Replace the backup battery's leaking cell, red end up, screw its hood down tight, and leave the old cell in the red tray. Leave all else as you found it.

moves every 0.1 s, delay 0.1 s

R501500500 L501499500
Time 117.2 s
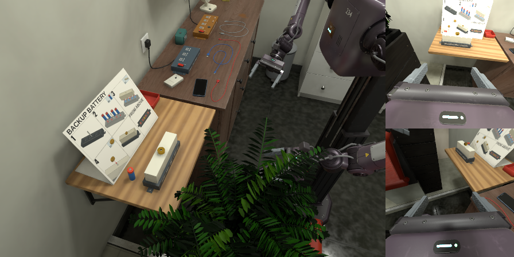C547 R587713521447552433419492558110e648619611 L566704393414546522526502597110e646606350

L507500498500501499500
L516500495499501497500
L529501490498502494500
L541501485497504492500
L548502483497505490500
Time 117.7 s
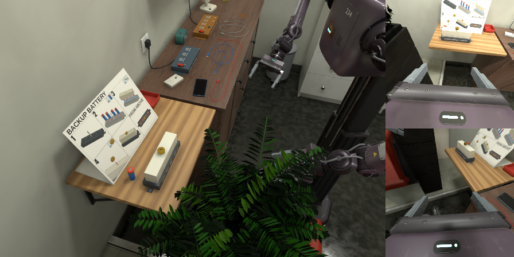C547 R587713521447552433419493558110e648620611 L575705390418552523528502596110e645601350

L551502482497505489500
R501499501 L551502482497505489500
L551501481497505489500
L551502481496505489500
L552502481496505490500
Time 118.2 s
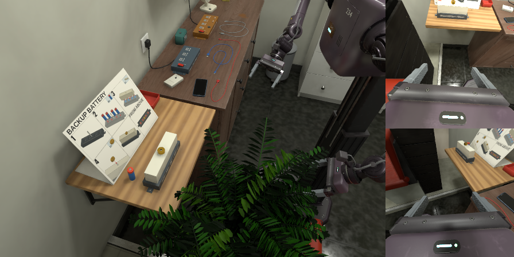C547 R587713521447552433419493558110e648619611 L603706380433570527538501593110e639585354

L550502482497505490500
L547501483497505490500
L540501486498504492500
L529501490498503494500
L517501494499501496500
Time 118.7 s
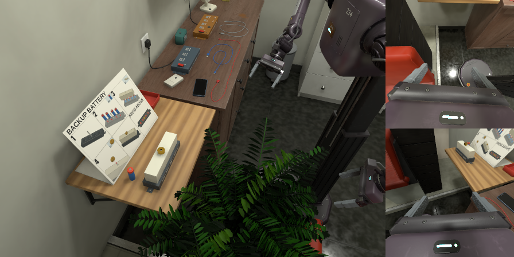C547 R587713521447552433419493558110e648619611 L627707371449581528545498589110e635581356

L507500498
hold
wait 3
R502499500 L502499501
R503499501
hold
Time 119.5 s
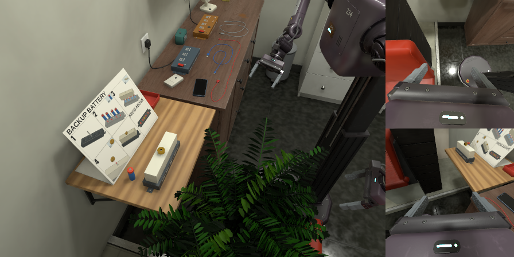C547 R587713521447552433419493558110e648619611 L630707370451583528546498589110e635581356

hold
hold
B503500504
B510501514
R500500500 B520503528
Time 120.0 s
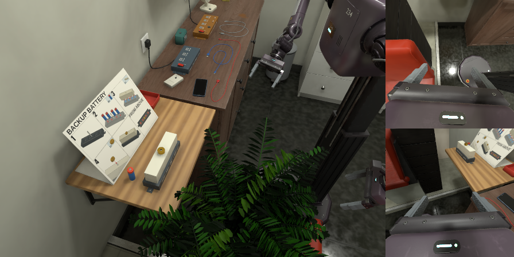C547 R587712521447552432419492557110e647619611 L630707370450583527545498589110e635581356

B530505541
B538506552
B544507561
B549508568
B552509573
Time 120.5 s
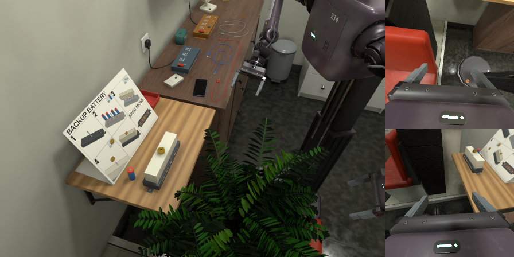C547 R561713502461552424409492541110e609619603 L632707361446583517528498596110e639581349

B553510574
B552510572
B548509568
B543507561
B537506552
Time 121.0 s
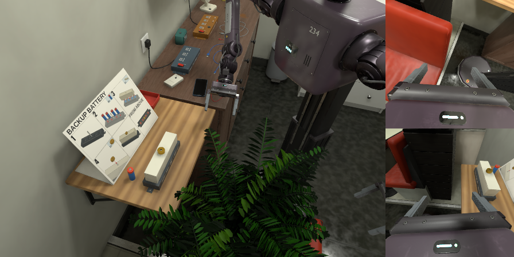C547 R532713465483552416401493515110e550619576 L638707349444583502501498600110e649581340

B529504541
B520503528
B510501514
hold
hold
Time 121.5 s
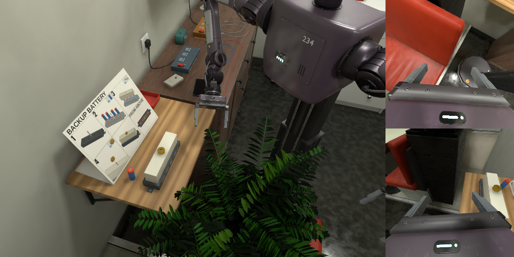C547 R523713448493552415400493504110e524619557 L642707345444583496489497599110e654581336

hold
hold
hold
hold
hold
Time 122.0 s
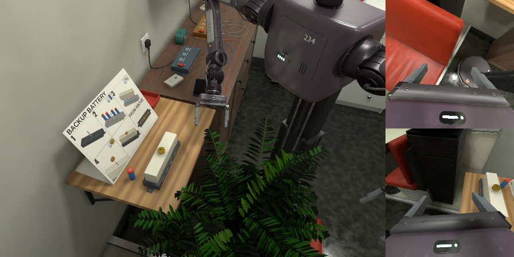C547 R523713449492552415400493504110e524619557 L642707346444583496489498599110e654581336

hold
hold
R497493500502502499460
R490487497505504498460
R482487494508506496460
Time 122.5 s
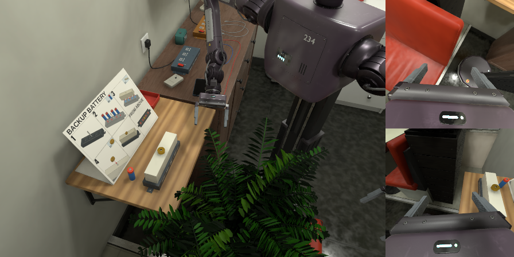C547 R522711448491554416400493506110e523618557 L642707346444583496489498599110e654581336

R476491492511508493500
R474494491513510493460
R474496492514511493467
R473498493513511493500
R473499494513510493500
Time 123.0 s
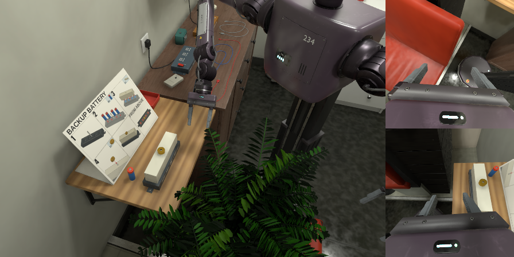C547 R509707443486572432403502523060e520615555 L642707345444583496489498599110e654581336

R473501494514510493500
R473502493514510492500
R474503492514510492500
R475503492515510492500
R476504493515510492500
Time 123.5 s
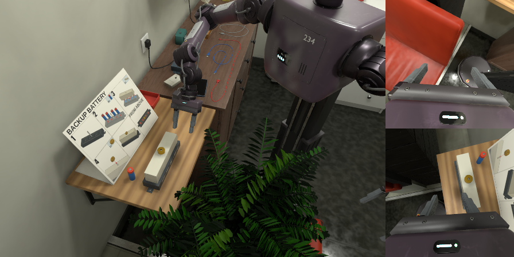C547 R493708439486588456410507543060e521643545 L642707346444583496489498599110e654581336

R477505493514510493500e469513449
R478506494513509493500e467497454
R479506495513509493500e465484458
R479508494513509493500e463471458
R476510494514510493500e466466455
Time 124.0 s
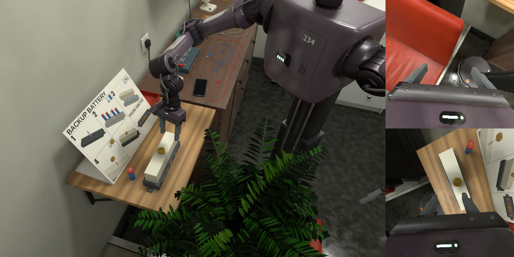C547 R481711434493598482420505560060e505648520 L642707345444583496489498599110e654581336

R476513495512509494500e476474456
R481517496510507496500e487487461
R489518498506505498500e494494473
R496515500e497496487
R500510502500500500500e498496495
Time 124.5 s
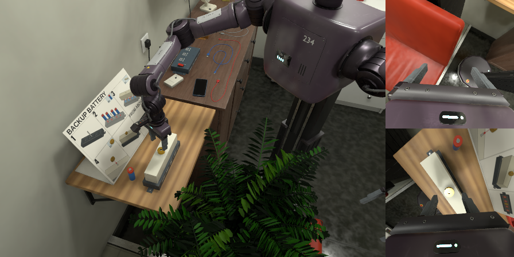C547 R471720431500600500430500571060e494637499 L642707345444583496489497599110e654581336

Re500500498
hold
hold
R501502501500504500486e499497498
R502504501500509500500e498494498
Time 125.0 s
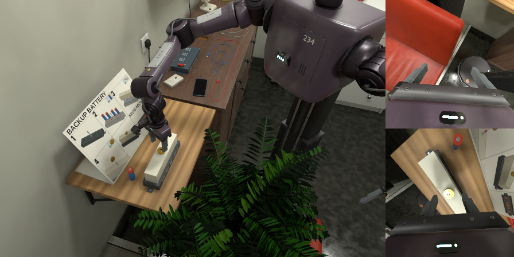C547 R471722431500600500430500571060e494636499 L642707345444583496489498599110e654581336

R503507502500513500500e498495498
R504510502500515500500e499498498
R503513502499514500500e500502497
R502515502499510500500
R502515502500505500500
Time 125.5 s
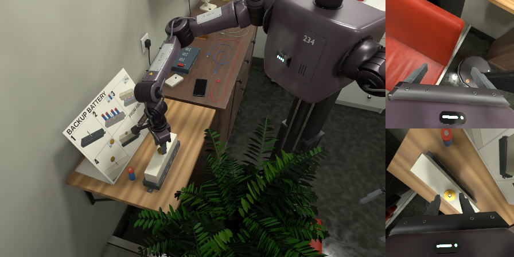C547 R472728431500600500449500586046e493635498 L642707345444583496489498599110e654581336

R501512501500505500500
R501507501500517500500
R500502501500531500500
R500500502500543500500
R501499502500551500500
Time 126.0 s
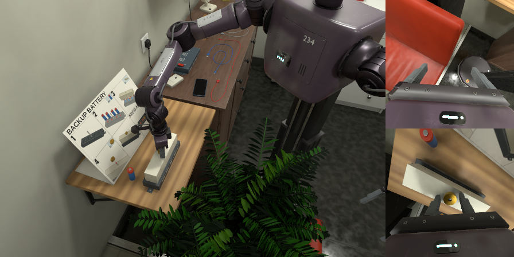C547 R472732431500600500483500598046e494638497 L642707345444583496489498599110e654581336

R500499501500555500500
R500500501500555500500
R501500501500555500500
R501499502500555500500e501502498
R500499502500555500500
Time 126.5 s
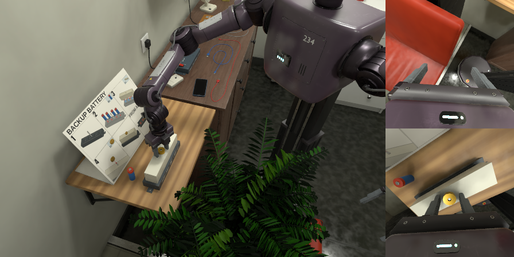C547 R473732431500600500576500565046e497643498 L642707345444583496489498599110e654581336

R500499501500555500500e499499497
R501500501500555500500
R500499501500555500500e499498497 L500499501
R501500502500555499500
R500499502500554500500e500500498
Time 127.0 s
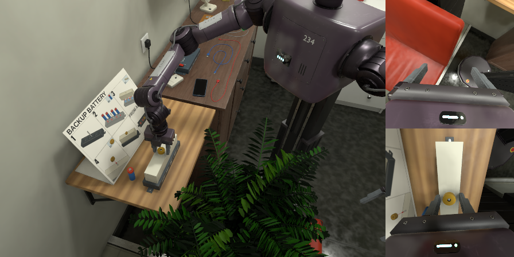C547 R472732431500600500594500467046e497643498 L642707345444583496489498599110e654581336

R501500502500548500500e499499498
R500499501500539500500
R501500501500522500500
R501500501499507500500
R500499501499501500500
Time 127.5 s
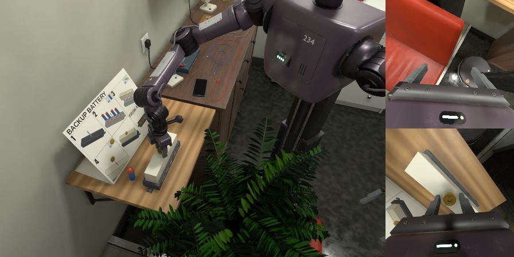C547 R473732431500600500553500415046e497644498 L642707345444583496489498599110e654581336

R500499502500500500460
R500499501500500500460
R500499501500500500460
hold
R501500501500500500468
